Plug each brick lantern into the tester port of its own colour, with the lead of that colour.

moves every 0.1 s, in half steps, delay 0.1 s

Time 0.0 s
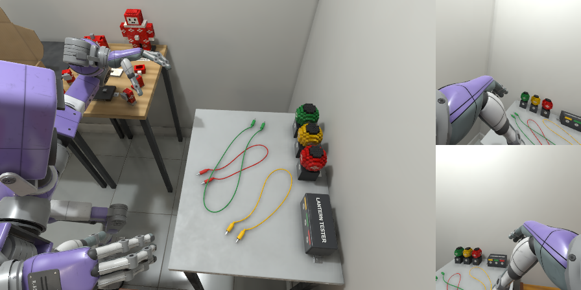C555 R460617282547567557588457478096t515488623i521606624m504606625r487607622e410657217 L452637408565563458429532437096t515512623i521394624m504394625r487393622e381671460

hold
R498496501 L500496500
R497486499e504488503 L497486499e485480501
R497472499e502476504 L496472500e477464503
R496460500e497466504 L496460500e474450502
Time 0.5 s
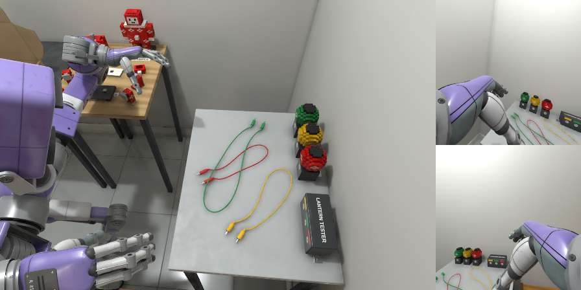C555 R460613282547567557588457478096t515488623i521606624m504606625r487607622e411654217 L451634408565563458429532437096t515512623i521394624m504394625r487393622e378666460

R498454501e501458506 L499454498e465438502
R500446500499500498500e502452508 L500444500499500498500e452420502
R500454500e498458505 L500452500e461432502
R500458500e497460504 L500458500e472442498
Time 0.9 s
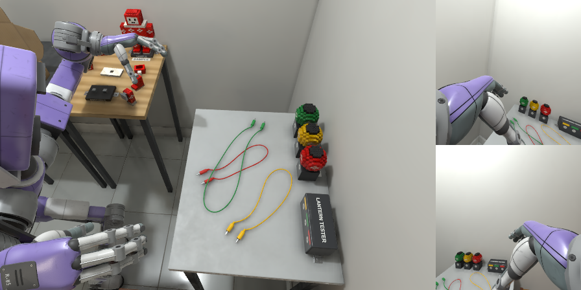C555 R459602282548567557587456478096t515488623i521606624m504606625r487607622e411644219 L451623408565563458429532437096t515512623i521394624m504394625r487393622e369650460

R500464500e494466501 L502464499e482452500
R500464500e494464501 L502462499e477446498
R500460500e494462501 L500460500e472438498
R502460499e496460502 L500460500e465432497
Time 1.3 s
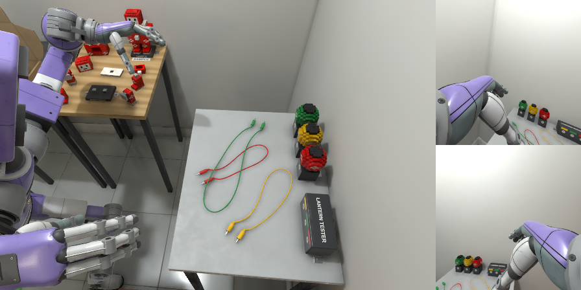C555 R459593282548567557587456478096t515488623i521606624m504606625r487607622e410636219 L451614408565563458429532437096t515512623i521394624m504394625r487393622e363638460

R502458499e497460504 L500458500e464428496
R502456499e497458504 L503456501e473434496
R501460502e496460502 L502458499e485442496
R501460502e496460502 L502460499e487446497
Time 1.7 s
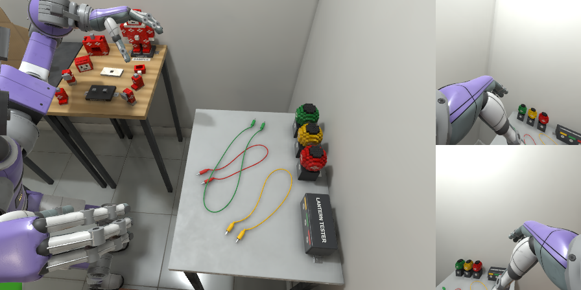C555 R460584282548567557587456478096t515488623i521606624m504606625r487607622e409627220 L451605408565563458429532437096t515512623i521394624m504394625r487393622e357623459

R503456501e497458504 L500456500e487444497
R502462499501500502500e496462502 L500460500e495452498
R502472499e491468496 L503472501501500502500e504468503
R503484501e492480497 L504484500e506484504
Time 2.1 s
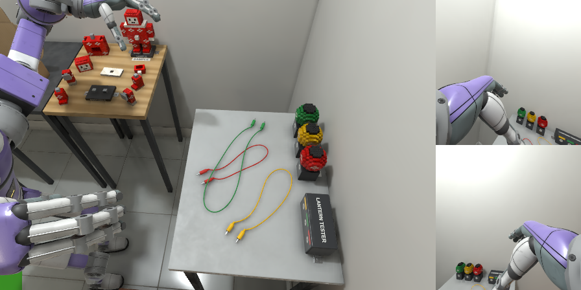C555 R460576282547567557588457478096t515488623i521606624m504606625r487607622e408618220 L451596408565563458429532437096t515512623i521394624m504394625r487393622e355613459

R503496501 Le504494500
L500500500
hold
hold
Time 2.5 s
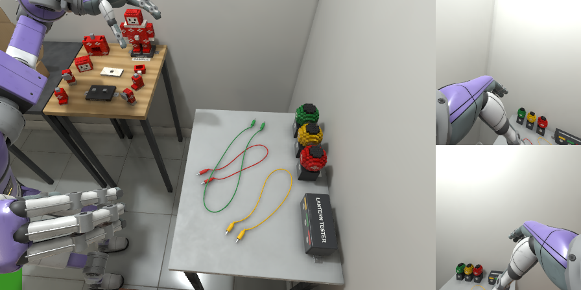C555 R460575282547567557588457478096t515488623i521606624m504606625r487607622e408617220 L452596408565564458429532437096t515512623i521394624m504394625r487393622e356612459

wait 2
Li499500500m500510500r500504501
Li497500500m500534493r500524499
Li495500500m501555471r501557481
Li495500500m502548457r502559455
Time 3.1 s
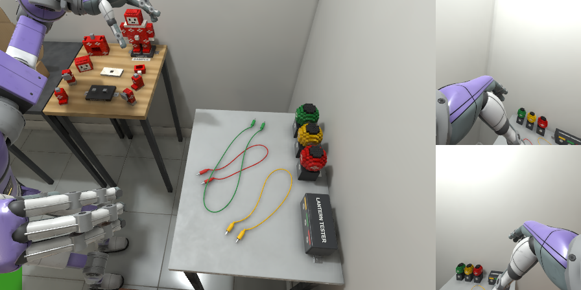C555 R460575282547567557588457478096t515488623i521606624m504606625r487607622e408617220 L452596408565564458429532437084t515512623i518395624m504431616r487423619e356612459

Lm502526462r503537450
R500500500 Lm501507480
Lm501503492
Lm500500495r500500494
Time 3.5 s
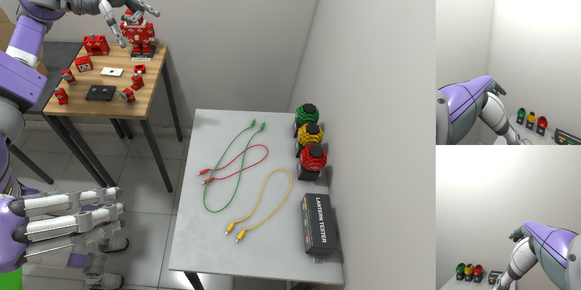C555 R460575282547567557588457478096t515488623i521606624m504606625r487607622e408617220 L452596408565564458429532437072t515512623i515395624m506456578r490460570e356612459

Lm500500496
hold
L502498499501500497500
L506492499505502493500e498500501
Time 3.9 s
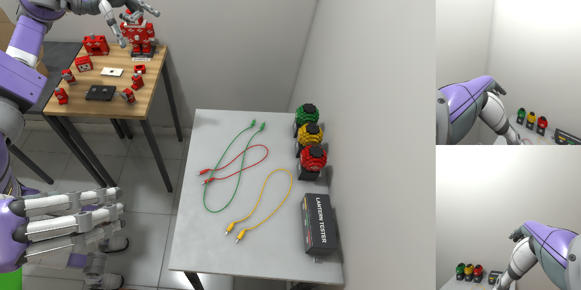C555 R460575282547567557588457478096t515488623i521606624m504606625r487607622e408617220 L452596408566563458429532437072t515512623i515395624m506456574r490460566e356612459

L512488501510506488500e500504500
L514480502516508483500e503508501
L518474500522510478500e506514504
L521470496529512472500e511516504
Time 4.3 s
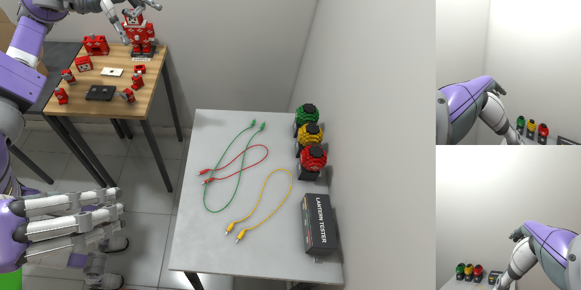C555 R460575282547567557588457478096t515488623i521606624m504606625r487607622e408617220 L455592408571560462431548447072t515512623i515395624m506456574r490460566e357614459

L523466493532514466500e513518503
L522462491539516462500e515522504
L520460486547516456500e521526505
L518460478554514452500e523528502
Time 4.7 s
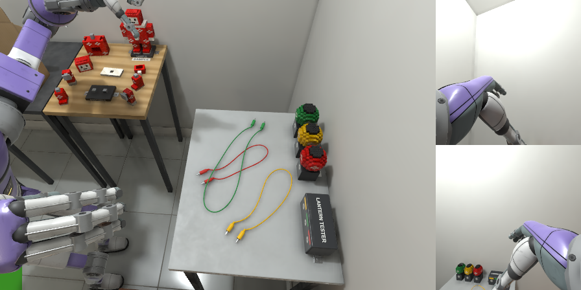C555 R460575282547567557588457478096t515488623i521606624m504606625r487607622e408617220 L460583407582548470444579474072t515512623i515395624m506456574r490460566e360618460

L513462469562514449500e525524501
L509468460569512445500e524526499
L502476452575512440500e530528501
L496486439582512436500e533526499
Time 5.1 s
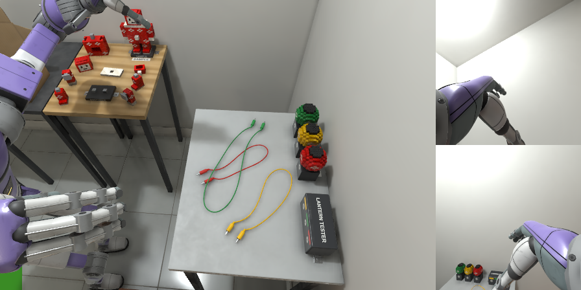C555 R460575282547567557588457478096t515488623i521606624m504606625r487607622e408617220 L463575399595523480482595526072t515512623i515395624m506456574r490460566e365624460

L491502428586510434500e533524499
L485516418588510431500e535522498
L482534411593512426500
L478554408595514423500
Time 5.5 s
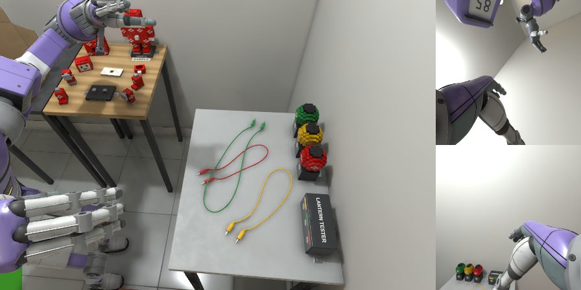C555 R460575282547567557588457478096t515488623i521606624m504606625r487607622e408618220 L460577381596485476528554580072t515512623i515395624m506456574r490460566e373628459

L476576409595516423500
L475596410597520422500
L477614420598524424500
L481626436595526427500
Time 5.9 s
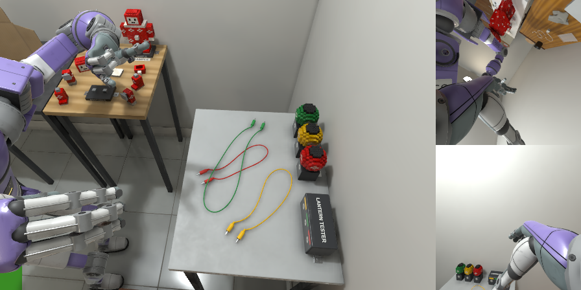C555 R460575282547567557588457478096t515488623i521606624m504606625r487607622e408617220 L454596360573463443547466582072t515512623i515395624m506456574r490460566e382632457

L485638452596530429500e538498487
L489640470594534433500e539492485
L496640488592538438500e541496484
L504636507591540445500e541498484
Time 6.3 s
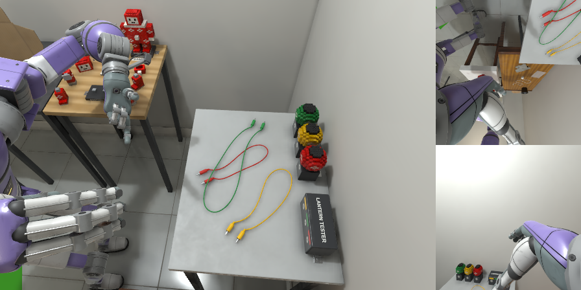C555 R460575282547567557588457478096t515488623i521606624m504606625r487607622e408617220 L450628352538487408525406523072t515512623i515395624m506456574r490460566e391632454

L508624525587538451500e537494484
L513608538582536459500e534492483
L516592546577536466500e534492483
L519574551571532473500e530490485
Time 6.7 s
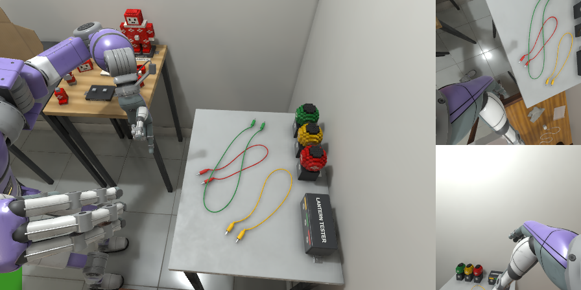C555 R460575282547567557588457478096t515488623i521606624m504606625r487607622e408617220 L451654359513538409490409460072t515512623i515395624m506456574r490460566e398631450

L521560554567528477500e527490486
L521544554558524482500e522490486
L518532549551518485500e521492487
L515524544544516489500e517492489
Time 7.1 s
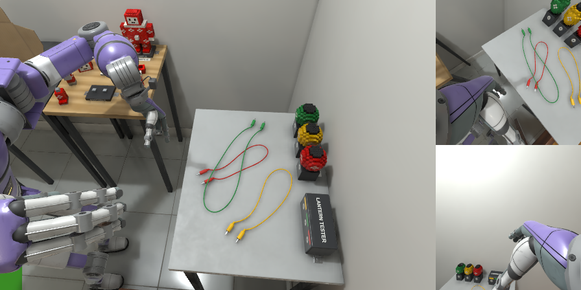C555 R460575282547567557588457478096t515488623i521606624m504606625r487607622e408617220 L455667372506573432468437429072t515512623i515395624m506456574r490460566e403629448

L512514537536512491500
L509508527526508494500
L506504517516506496500
L504502507508502498500
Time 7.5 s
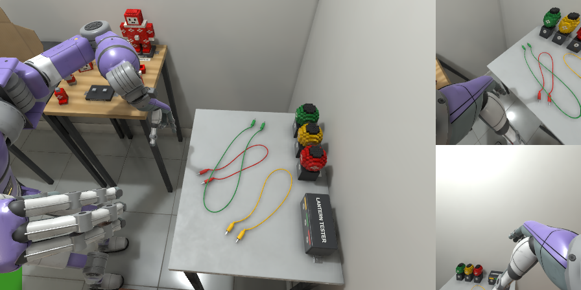C555 R460575282547567557588457478096t515488623i521606624m504606625r487607622e408617220 L457669379505586449459455421072t515512623i515395624m506456574r490460566e405628446

hold
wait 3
Rm500498500
Ri498500500m500481499r500489501
Ri496500500m500456485r500458494
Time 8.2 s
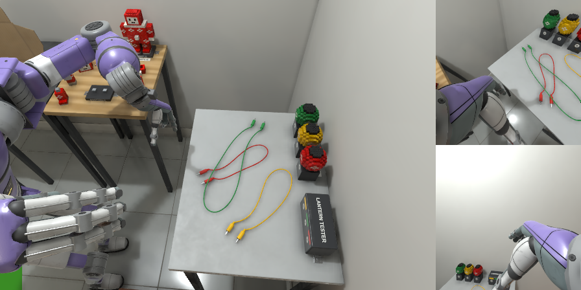C555 R460575282547567557588457478096t515488623i521606624m504605625r487606622e408617220 L458669379505586450459456420072t515512623i515395624m506456574r490460566e405628446

Ri495500500m502445462r502437467
Rm502459456r503450448
Ri498500500m502483469r502478458
Rr501496479
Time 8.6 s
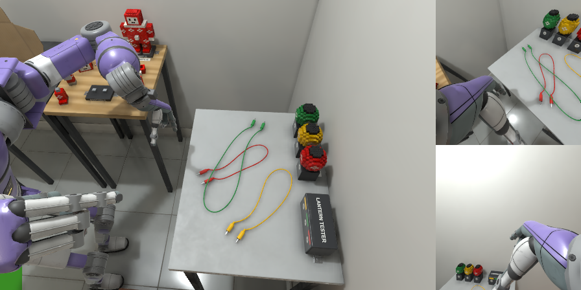C555 R460575282547567557588457478072t515488623i516604624m506545585r490540581e408617220 L457670379505586450459456420072t515512623i515395624m506456574r490460566e405628446

Rm500499494r500499493
Rm500500496r500500495
hold
R503504501501500502500r500501498
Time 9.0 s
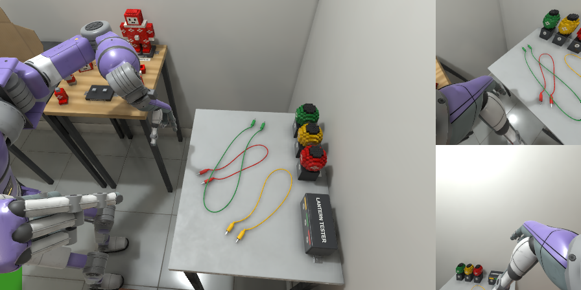C555 R460575282547567557588457478072t515488623i515605624m506544575r490540567e408617220 L457670379505586450459456420072t515512623i515395624m506456574r490460566e405628446

R509518509502502508500
R521540519505504518500
R533568530507508528500e510506506 L501500502e500502500
R542598539511512539500e509506504
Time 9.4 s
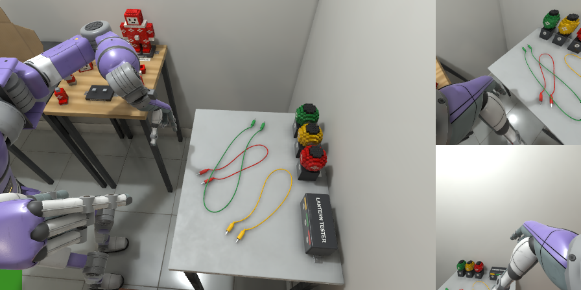C555 R463581285542570558591466475072t515488623i515606624m506544575r490540566e410618221 L457669379505586450459456420072t515512623i515395624m506456574r490460566e405628446

R542624544511516548500e513508507
R536646545511522553500e517512512
R525660541507528555500e521516514
R514668536506532555500e521518514
